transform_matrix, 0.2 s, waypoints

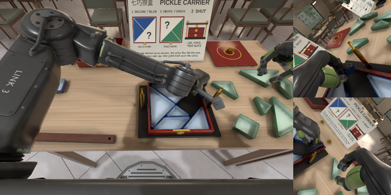R 370 -369 220, -1 0 -100, 92 38 -1, 18, tips 14 30 124, 23 63 126, 6 64 125, -10 40 66, -21 39 59. L 406 -199 91, 16 -16 -97, -70 68 -23, 0, tips 15 -41 124, 24 -56 125, 6 -54 126, -10 -43 56, -22 -42 51. Base. Head 0 55. Camera 94 -3 499, 57 0 -82, 0 -100 0
right matrix: -0.383 0.924 -0.007 0.370 0.924 0.383 -0.003 -0.369 0.000 -0.007 -1.000 0.220; gripper: 0.018; thumb: 0.014 0.030 0.124; index: 0.023 0.063 0.126; middle: 0.006 0.064 0.125; ring: -0.010 0.040 0.066; little: -0.021 0.039 0.059
left matrix: -0.699 -0.696 0.162 0.406 -0.715 0.681 -0.159 -0.199 0.000 -0.227 -0.974 0.091; gripper: 0.000; thumb: 0.015 -0.041 0.124; index: 0.024 -0.056 0.125; middle: 0.006 -0.054 0.126; ring: -0.010 -0.043 0.056; little: -0.022 -0.042 0.051
base: 0.000 0.000 0.000
head: 0.000 0.961

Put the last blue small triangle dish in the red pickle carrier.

right matrix: -0.383 0.924 -0.006 0.369 0.924 0.383 -0.003 -0.369 -0.001 -0.007 -1.000 0.220; little: -0.021 0.039 0.058
left matrix: -0.711 -0.685 0.159 0.407 -0.703 0.691 -0.167 -0.198 0.004 -0.230 -0.973 0.091; thumb: 0.017 -0.057 0.119; index: 0.022 -0.048 0.122; middle: 0.006 -0.045 0.121; ring: -0.010 -0.042 0.056; little: -0.021 -0.041 0.051
